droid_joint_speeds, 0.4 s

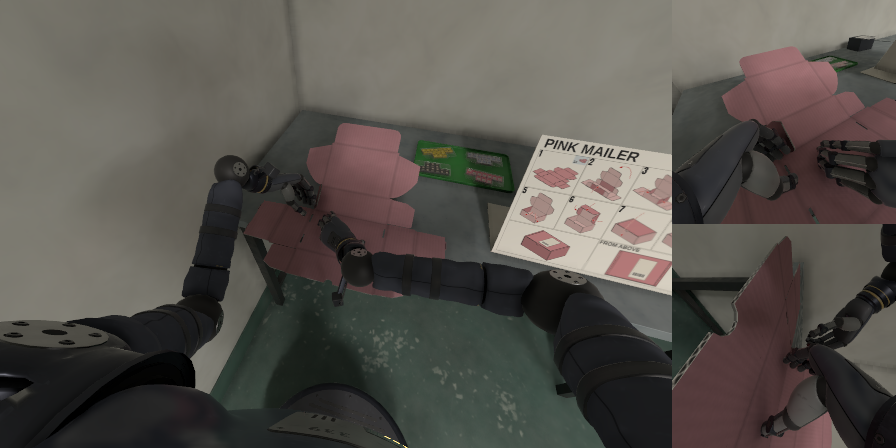R joints 62 8 -101 93 -3 -58 25, 537 119 16, 76 -16 -63, 25 97 5, 91, tips 15 -6 124, 21 100 125, 4 100 125, -12 101 122, -28 99 105. L joints 22 17 9 93 50 -85 -2, 570 238 61, -7 -50 -86, -98 19 -3, 29, tips 15 -25 125, 21 -69 126, 4 -69 125, -12 -69 121, -28 -72 109. Torso joints 659. Base. Head 16 51. Camera 120 21 585, 61 18 -77, 28 -96 0

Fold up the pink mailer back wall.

[-0.20, 0.22, 0.03, 0.53, -0.68, -0.22, 0.36, 0.16, -0.003, -0.006, -0.001, -0.007, 0.013, -0.004, 0.000, 0.000, 0.000, 0.000, 0.000, 0.000, 0.000, 0.000, 0.000, 0.08, 0.16, -0.06, 0.20, 0.27, -0.24, -0.33, 0.62, 0.000, 0.007, 0.000, 0.000, -0.007, 0.000, 0.000, -0.006, 0.000, 0.000, -0.006, 0.000, 0.000, -0.006, 0.000, 0.002, 0.000, 0.000, 0.000, 0.00, 0.00]
